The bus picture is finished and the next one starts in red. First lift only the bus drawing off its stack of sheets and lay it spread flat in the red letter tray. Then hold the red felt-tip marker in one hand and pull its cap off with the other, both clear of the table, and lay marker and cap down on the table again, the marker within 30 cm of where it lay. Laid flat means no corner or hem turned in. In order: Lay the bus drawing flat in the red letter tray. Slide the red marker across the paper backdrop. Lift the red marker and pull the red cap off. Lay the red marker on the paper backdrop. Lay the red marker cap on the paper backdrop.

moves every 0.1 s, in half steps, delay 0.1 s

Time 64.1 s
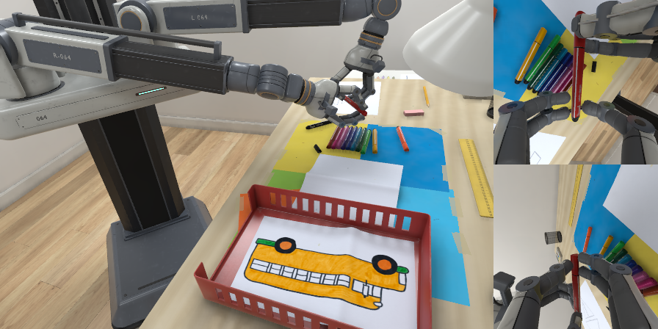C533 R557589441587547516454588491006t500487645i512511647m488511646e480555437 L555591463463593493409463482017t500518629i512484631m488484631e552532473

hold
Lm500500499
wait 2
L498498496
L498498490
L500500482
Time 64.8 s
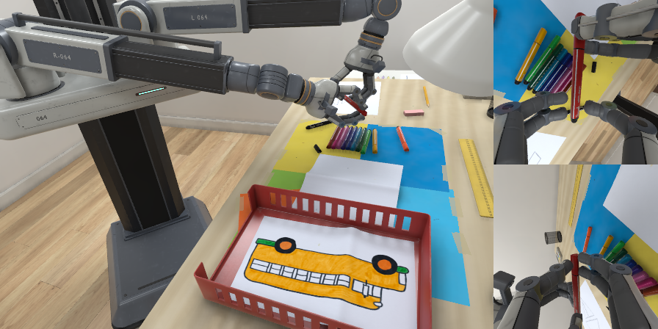C533 R557589441587547516454588491006t500487645i512511647m488510646e480555437 L555591463463593493409463482021t500519629i512482631m488482630e552532472

L499502476
L501502477
L498500483
hold
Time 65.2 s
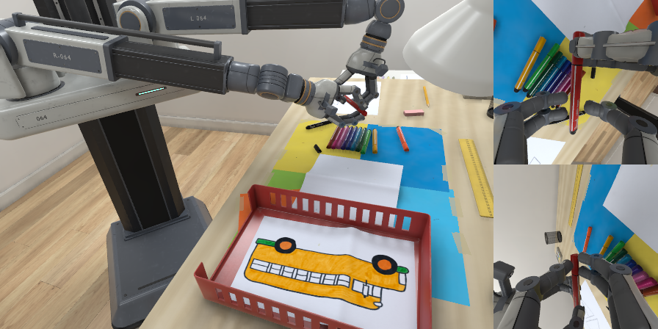C533 R557589441587547516454588491006t500487645i512511647m488510646e480555437 L556592459463593493409463482021t500519629i512482631m488482630e553533469

hold
hold
L500496500t500496500i500504500m500504500
L502496501t500495500i500505500
Lt500495500i500505500m500505500
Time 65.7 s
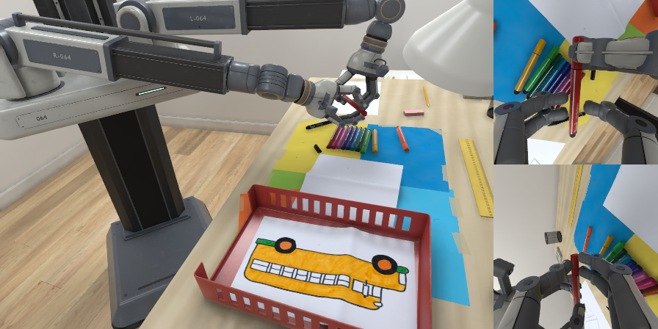C533 R557589441587547516454588491006t500487645i512511647m488510646e480555437 L556592458463593493409463482017t500518629i512483631m488483630e553533468

Lt500496500i500505500m500505500
Lt500497500i500505500m500505500
Lt500502500i500500499m500502500
Lt500496497i500504498m500503498
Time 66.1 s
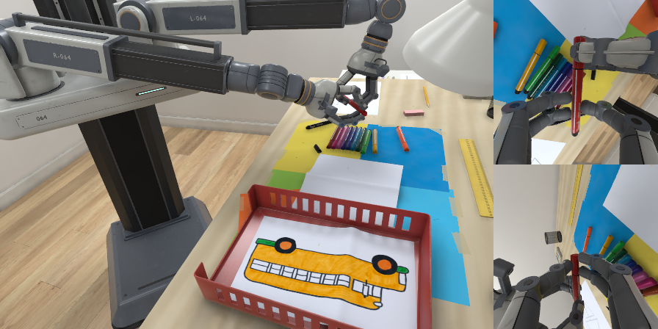C533 R557589441587547516454588491006t500487645i512511647m488510646e480555437 L556592458463593493409463482009t500514630i512488631m488488631e553533468

Lt500490493i500508495m500507495
Lt500486490i500512493m500510493
Lt500488492i500511494
Lt500487493i500512494m500511495
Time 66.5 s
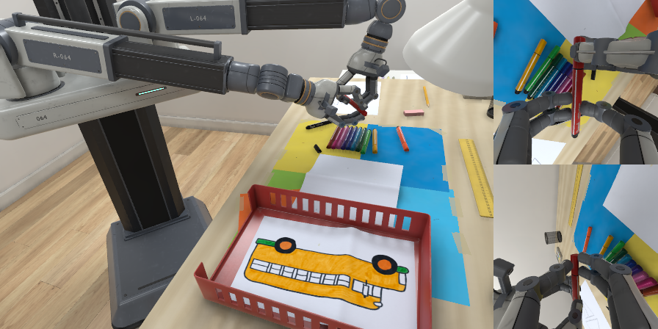C533 R557589441587547516454588491006t500487645i512511647m488510646e480555437 L556592458463593493409463482007t500513628i512489630m488489629e553533468

hold
hold
hold
Rt500513495i500491497m500491496
Rt500520490i500485494m500485493
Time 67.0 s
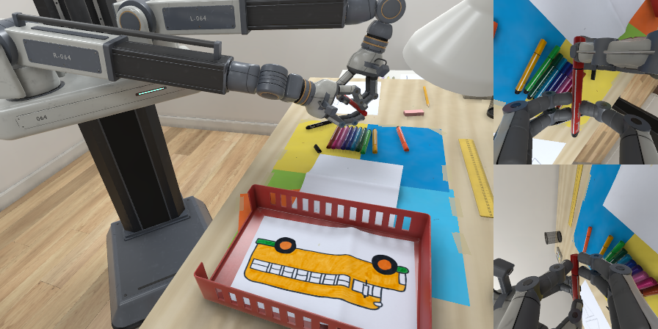C533 R557589441587547516454588491006t500487645i512510647m488510646e480555437 L556592458463593493409463482006t500512628i512489630m488489630e553533468

R498496499t500524487i500483492m500482491
Rt500524487i500482491m500481491
R498496496 L497496503
R499498494 L496496505
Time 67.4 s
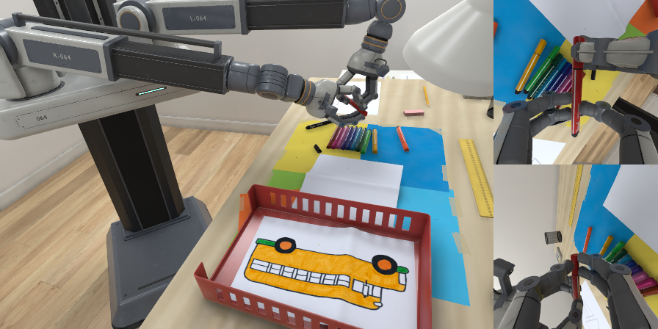C533 R557589441587547516454588491003t500489644i512510646m488510646e481555437 L556592458463593493409463482006t500512628i512489630m488489630e553533468

R499498492t500517491i500483492m500482491 L496496507
R499498489t500513494i500486494m500485493 L496498507
R500496487t500509497i500489496m500488495 L497498510t500489494i500513492m500512493
R501496486t500505498i500492497m500492496
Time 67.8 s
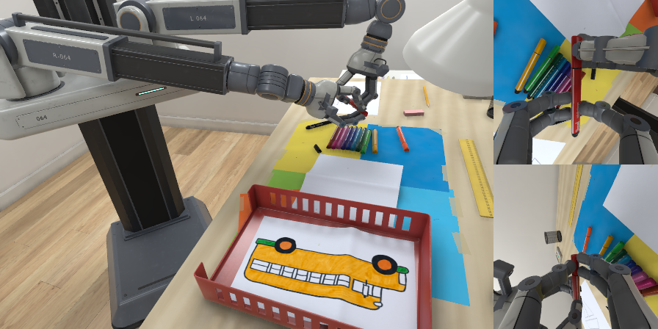C533 R557589441587547517454588491001t500492643i512509646m488509646e481555436 L556592458463593493409463482006t500512628i512488631m488489630e553533468

Rt500501500i500496499m500495498 L497496510
Rt500499501m500500501
R498496499 L496496502
hold
Rt500501500i500499500m500499500
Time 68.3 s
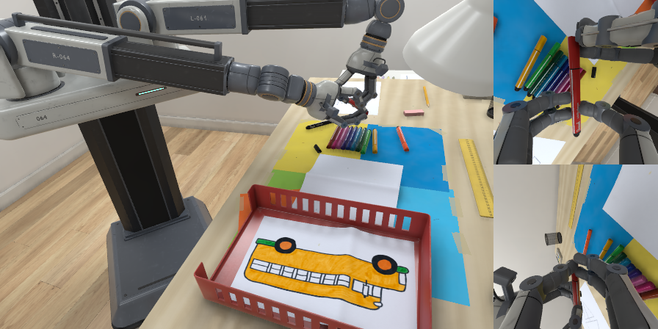C533 R558589439587547516454588491000t500494643i512505645m488506645e481555435 L556592460463593493409463481006t500512628i512488631m488489630e553533469

R500498500
hold
Rt500497501i500503500m500502501
Rt500490502i500509501m500509501 Li500514491
Rt500486502i500513501m500513501
Ri500512501m500513501
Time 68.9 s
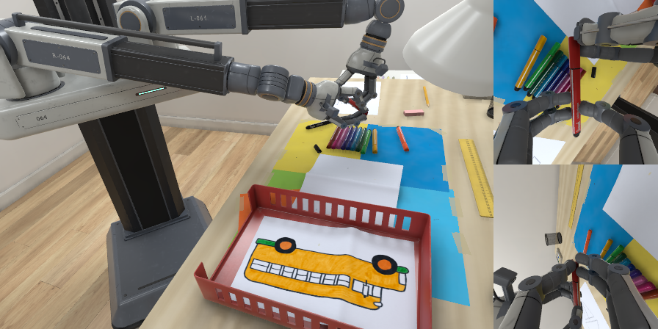C533 R558589439587547516454588491004t500489645i512509646m488509646e481555435 L556592460463593493409463481006t500512628i512488631m488489630e553533469

hold
Rm500503500
Rt500499500
hold
hold
R497496500
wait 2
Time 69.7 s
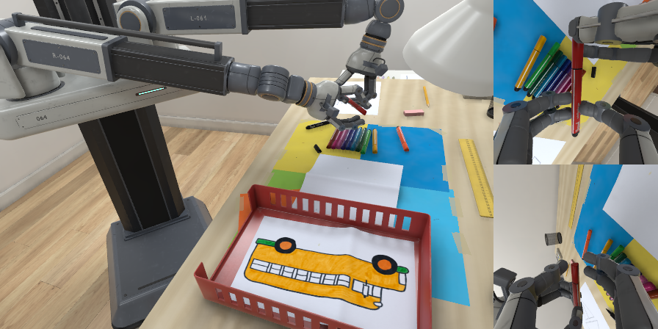C533 R558589439587547516454588491022t500480645i512519647m488519646e481555435 L556592460463593493409463482006t500512628i512488631m488489630e553533469

Lt500489495m500512492
hold
R497496503500500503500 L497498500500500497500
R498496506499500504500 L497498500501500496500
R500496510498500509500 L499496502502500491500
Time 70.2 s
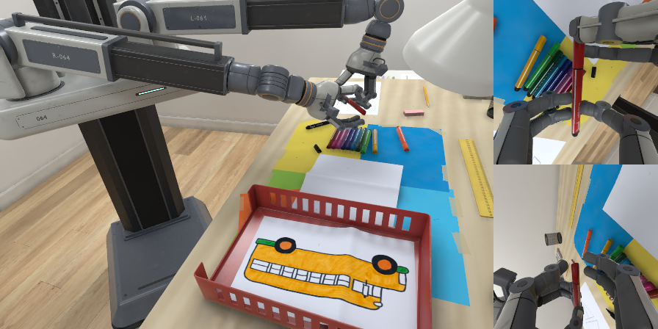C533 R558589439587547516453588491022t500480645i512519647m488519646e481555435 L556592460464593493409463482006t500512629i512489630m488489630e553533469

R500498513498500512500 L499494502503500487500
R500498516499500514500 L497496500503500484500
R499496517497500513500 L497496500503500484500
R500496513497500510500 L499498502501500486500
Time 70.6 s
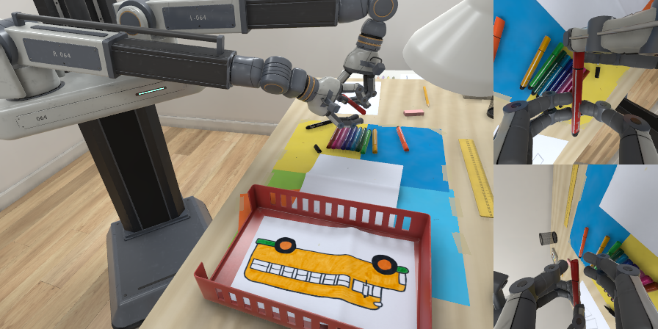C533 R558589441583554515447584490022t500480645i512519647m488519646e483551437 L556592460471596494406471481006t500513629i512489630m488489630e548532469

R498496509499500507500 L499496502502500491500
L497498500501500496500
hold
hold
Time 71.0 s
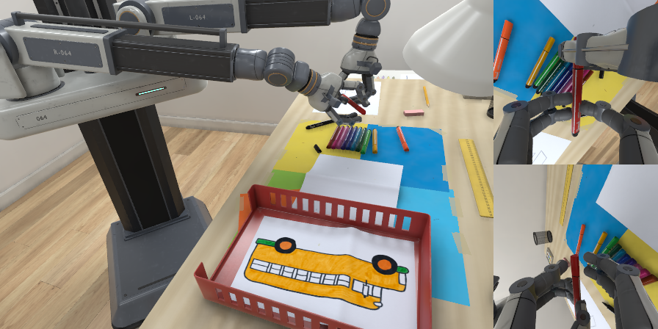C533 R558589443580559515442581489022t500480645i512519647m488519646e485549439 L556592460478597495404477481006t500513629i512489630m488489630e545531468

hold
Rt500505500i500495500m500496500
hold
Rt500505500i500495500
Rt500505500i500495500m500496500
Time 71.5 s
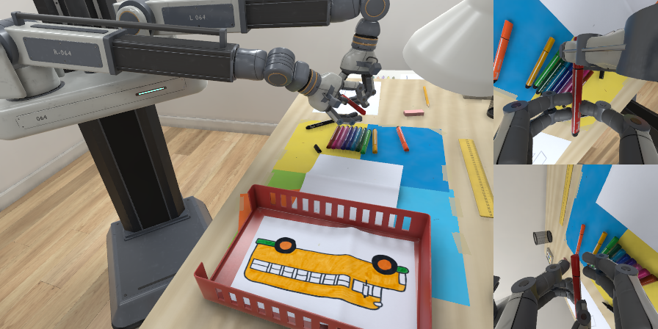C533 R558589443580559515442581489016t500483646i512516647m488517646e485549439 L556592460478597495404478481006t500513629i512489630m488489630e544531468

Rt500505500i500495500m500496500
Rt500503500i500495500m500496501
Rt500500499i500499499m500496500
Rt500510496i500492497m500494498
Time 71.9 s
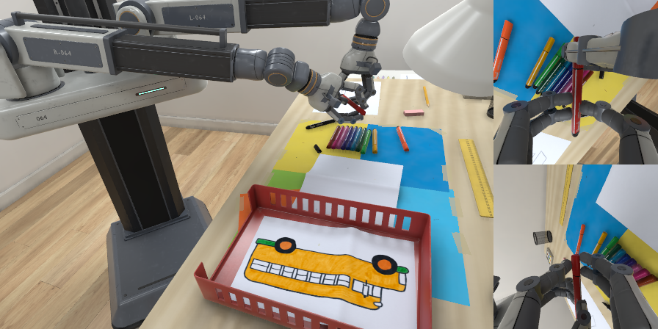C533 R558589443580559515442581489010t500486646i512513647m488514647e485549439 L556593460478597495404478481006t500513629i512489630m488490630e544531468

R499496502t500520490i500486493m500488494
Rt500527486i500480491m500483491
Rt500525486
Rt500524487m500483492 L500496500t500487492i500511493
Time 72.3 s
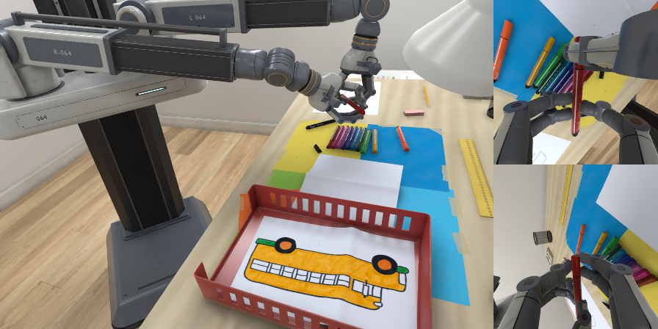C533 R558589443580559515442581489006t500489645i512512646m488512646e485549439 L556592460478597495404478481006t500513630i512490630m488490630e544531468

Ri500480491
Rm500482492
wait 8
Rt500512494i500490496m500491496
Rt500501500i500499500m500499500
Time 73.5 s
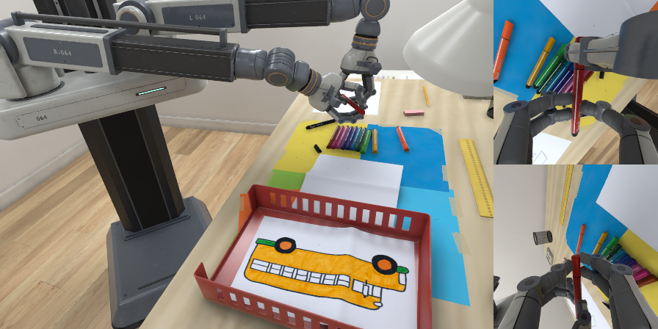C533 R558589443580559515442581489006t500489645i512512646m488512646e485549439 L556592460478597495404478481006t500513630i512490630m488490630e544531468

Rt500499500i500501500m500501500
Rt500498500i500503500m500503500
hold
hold
Rm500499500 Lt500487491i500511494m500511493
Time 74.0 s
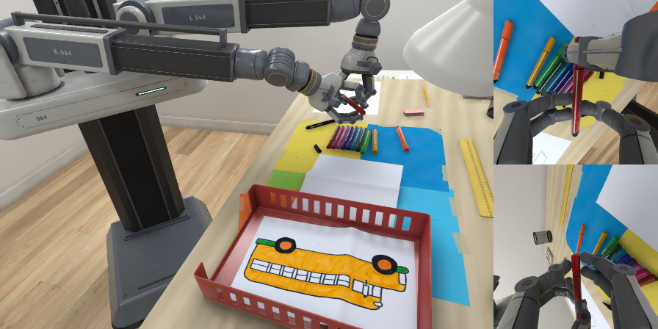C533 R558589443580559515442581489012t500486645i512515647m488515646e485549439 L556592460478597495404478481006t500513630i512490630m488490630e545531468

R497498500m500499500
hold
R497496500
hold
R497494500
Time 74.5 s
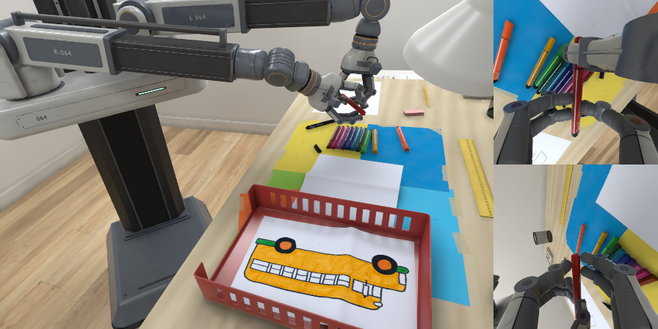C533 R558589443580559515442581489012t500486645i512515647m488514646e485549439 L556592460478597495404478481006t500513629i512489630m488490630e545531468

R496494502
hold
hold
R497496500
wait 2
R498496499t500505500i500495500m500496500
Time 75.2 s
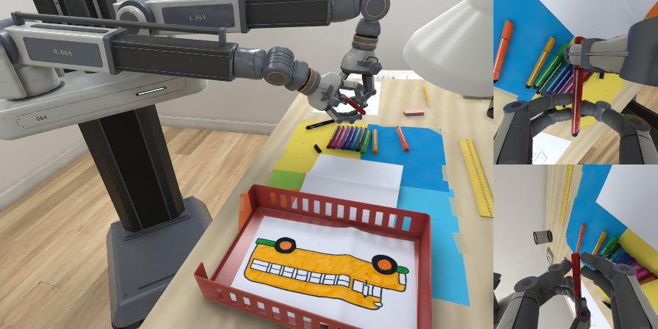C533 R557588443580559515442581489012t500486645i512515647m488514646e485548439 L556592460478597495404478481006t500513629i512489630m488490630e545531468

hold
Rt500499500i500495500m500501500
Rt500508496i500493497m500494497
Rt500518491i500487494m500486494
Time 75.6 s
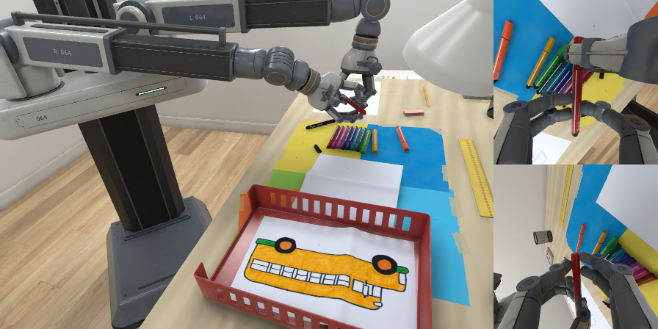C533 R557588443580559515442581489010t500486646i512513647m488514647e485548439 L556592460478597495404478481006t500513629i512489630m488490630e545531468

Rt500526486i500482491m500481492
Rt500524487i500482491
Ri500481491m500482492
hold
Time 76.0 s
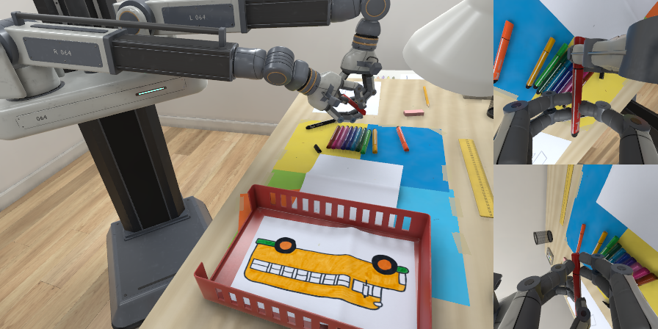C533 R557588443580559515442581489005t500490644i512512647m488512646e485548439 L556592460478597495404477481006t500512628i512489631m488489630e545531468

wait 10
Rt500521489i500480490
hold
hold
R498498499 L496496502
R498498496 L496496505
R498496493 L496496507t500489494
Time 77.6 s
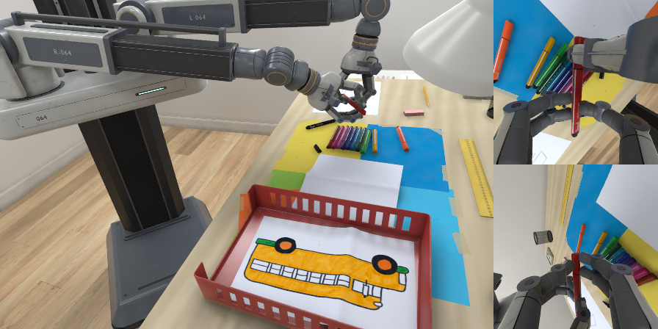C533 R558588443580559515442581489005t500490644i512512646m488512646e485548439 L556592460478597495404477481006t500512628i512489631m488489630e545531468

R499496489 L497498510
R500496487 L495498512
hold
R500496487 L498496512
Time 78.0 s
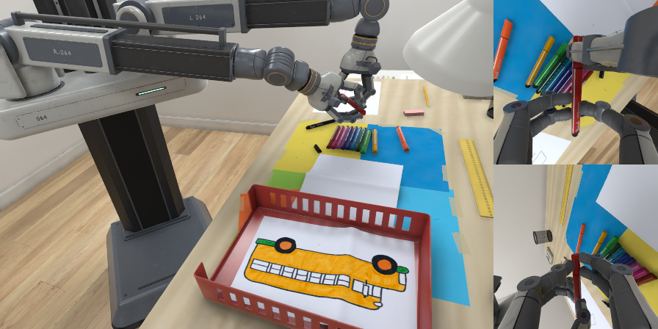C533 R557589443579559516442581489005t500490644i512512646m488512646e485548439 L556592460478597495404477481006t500512628i512489631m488489630e544531469

hold
hold
Ri500490495m500487494
Rt500507496i500494498m500493497 Li500513492
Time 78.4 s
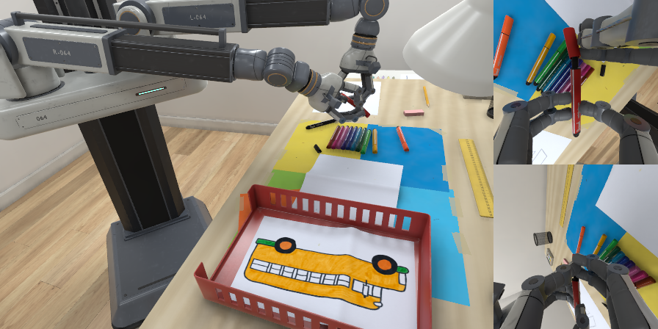C533 R558589441580559515442581489000t500499640i512503643m488505643e485548438 L556592462478597495404478481006t500512628i512488631m488489630e544531470

Rt500495505i500503504m500507503
L497498497
Rt500497504i500500502 L497498495
Rt500499500i500499499m500499500
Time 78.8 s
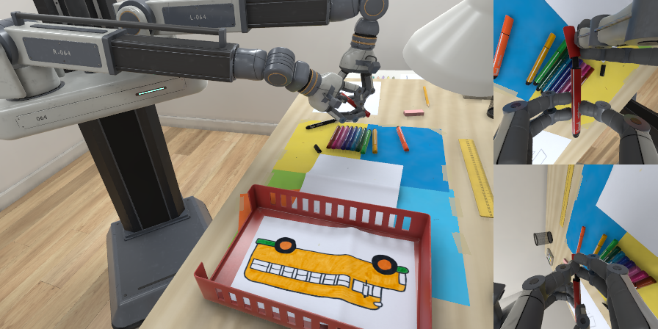C533 R558588441580559515442581489000t500496644i512506646m488509645e485548438 L556592462478597495405477481006t500512628i512488631m488489630e544531470

Rt500501498m500497499 L499496494
Rt500503498i500497498m500495499 L499496494
Ri500497499
hold
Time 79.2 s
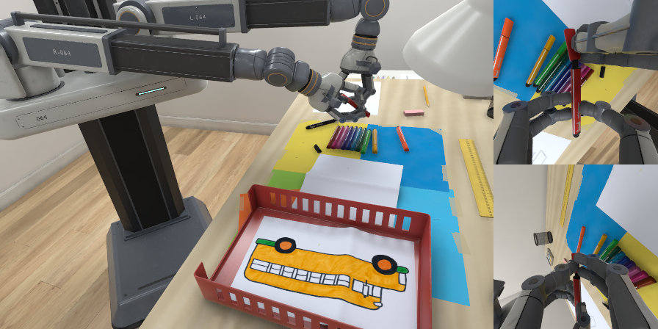C533 R558588441580559515442581489000t500495644i512505645m488509645e485548438 L556592460478597495404478481006t500512628i512488631m488490630e544531469

hold
hold
L498496496
hold
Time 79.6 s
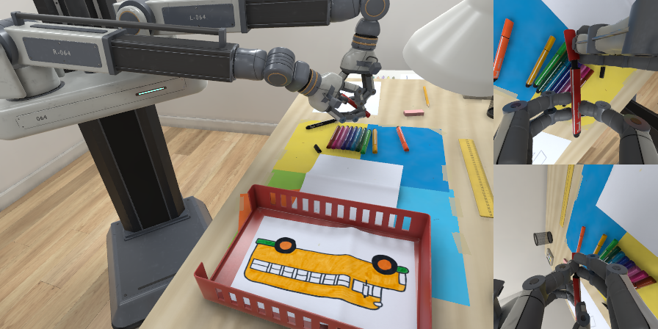C533 R558588441580559515442581489000t500496644i512505646m488508645e485548438 L556592460478597495405478481006t500512628i512488631m488490630e544531469

L498496493
hold
L498498496
Lt500489494i500514491
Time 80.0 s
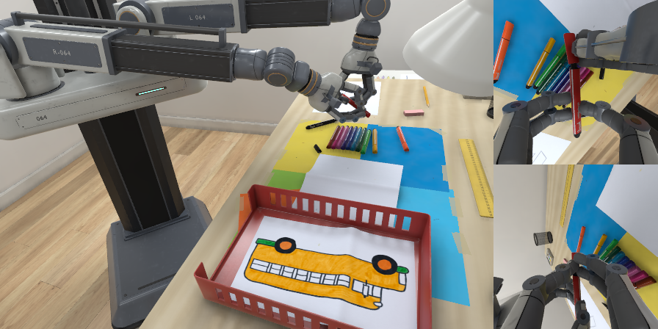C533 R558588441580559515442581489000t500496644i512505646m488508645e485548438 L556592459478597495405478481006t500512629i512488631m488490630e545531468

hold
hold
Rt500501500i500499500m500499500
Rt500499500i500499500m500499500
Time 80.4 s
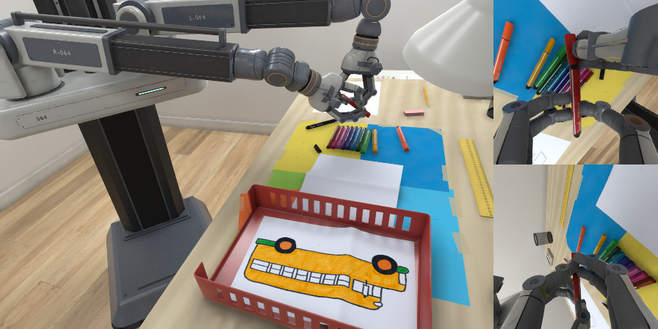C533 R558588441580559515442581489000t500496644i512505646m488508645e485548438 L556593459478597495405478481006t500512629i512488631m488490630e545531468

Rt500498500i500502500m500502500
Rt500497500i500503500m500503500
Rt500496500i500504500m500505500
Rt500489501i500510500m500509500
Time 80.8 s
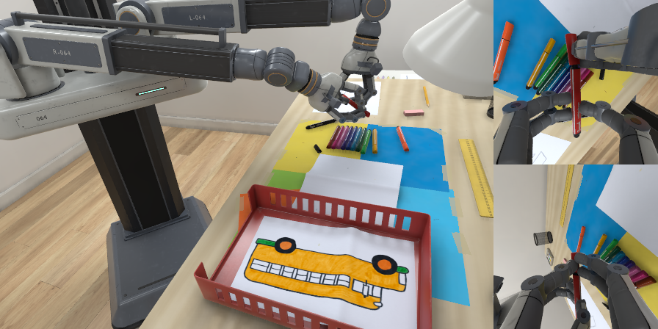C533 R558588441580559515442581489000t500494644i512507646m488510646e485548438 L556593459478597495405477481006t500512629i512488631m488490630e545531468

Rt500487501i500512500m500513500 L497496500
R498496499t500489501i500511501m500511501
Rt500494501i500506501m500503501
Ri500502501m500498501
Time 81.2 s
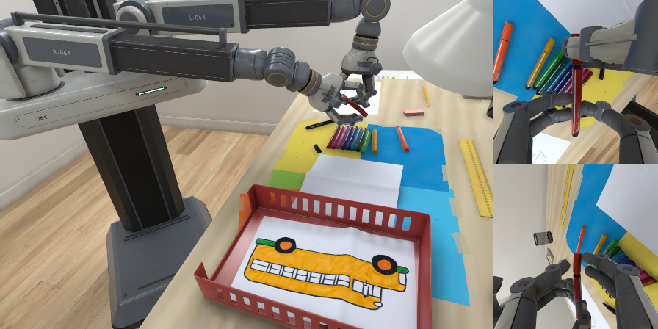C533 R558588441580559515442581489022t500481645i512519646m488522646e485548438 L556592459478597495404478481006t500512629i512489630m488490630e545531468

hold
R497496500
hold
hold
R497496500
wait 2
R498500499
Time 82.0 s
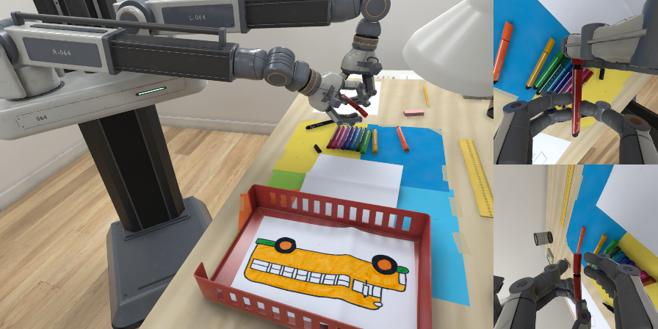C533 R558588441580559515442581489022t500480645i512520647m488519647e485548438 L556592459478597495404478481006t500512629i512489630m488490630e545531468

R500502500
R500502500
R500500500
hold
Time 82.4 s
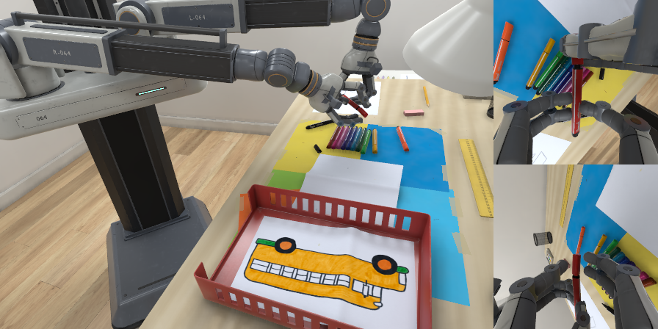C533 R558589441580559515442581489022t500480645i512520647m488519647e485549438 L556592459478597495404478481006t500512629i512489630m488490630e545531468

R498498499
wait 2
Rt500505500i500495500m500495500
hold
Rt500505500i500494500m500494500
Rt500505500i500494500m500494500
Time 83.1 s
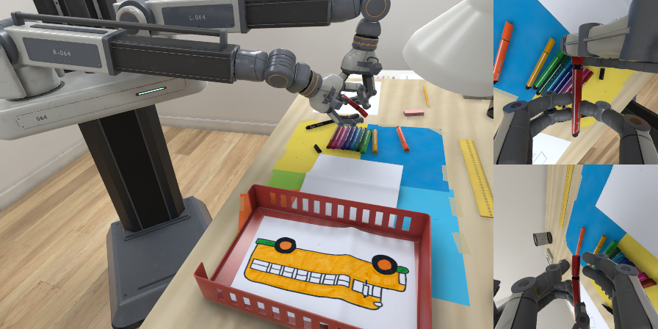C533 R558589441580559515442581489016t500483645i512516647m488516647e485549437 L556592459478597495404478481006t500512629i512489630m488490630e545531468

Rt500505500i500494500m500494500
Rt500505500i500494500m500494500
Rt500501499i500498499m500498499
Rt500504498i500497498m500496498
